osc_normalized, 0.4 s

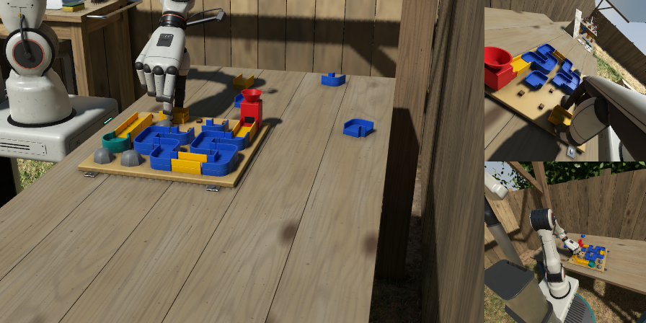R 418 23 40, 0 0 -100, 4 -100 0, 24, tips 21 36 176, 21 99 178, 9 63 90, -14 60 80, -31 59 72. Base. Camera 971 -1284 545, -26 87 -42, 96 28 -1

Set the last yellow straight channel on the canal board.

[0.016, 0.067, 0.144, -0.001, 0.000, 0.083, 0.63, -0.001, -0.008, 0.000, 0.000, 0.000, 0.000, 0.000, -0.008, 0.066, 0.002, -0.016, 0.069, 0.001, -0.016, 0.048, 0.000, 0.000, 0.000]
